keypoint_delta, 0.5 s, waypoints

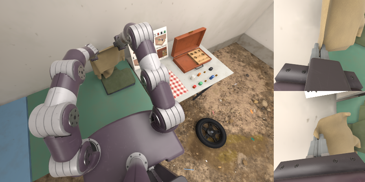R -150 588 718, -32 70 64, 33 72 -62, 4. L -332 594 616, -33 71 62, 33 70 -63, 7. Base. Camera 898, 0 89 46, 100 0 0

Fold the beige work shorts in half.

R500500500502502498500495504 L500498499497498502501504496 B500500500
